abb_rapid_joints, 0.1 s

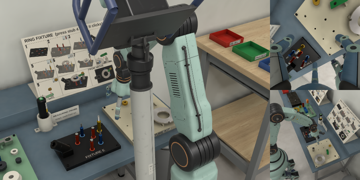R joints 0 10 121 -1 30 162, 430 -3 117, 19 -1 -98, -93 -32 -18, 123, tips 0 -70 146, 60 34 147, -60 35 147. Torso joints 276. Base. Camera -555 562 978, 69 -45 -57, -53 -85 2
MoveAbsJ [0.0,9.7,120.9,-1.4,30.5,162.3], vmax, fine, tool0;
g_MoveTo 123.2;
Set_thumb [0.0,-69.9,146.3];
Set_index [60.4,34.4,146.9];
Set_middle [-60.2,34.7,146.9];
Set_torso [275.8];
Set_base [0.0,0.0,0.0];

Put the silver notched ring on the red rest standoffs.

MoveAbsJ [7.9,6.9,126.4,3.5,23.5,154.0], vmax, fine, tool0;
g_MoveTo 124.3;
Set_thumb [0.0,-70.3,146.1];
Set_index [61.0,34.7,146.8];
Set_middle [-60.8,34.9,147.1];
Set_base [0.0,-0.1,0.0];
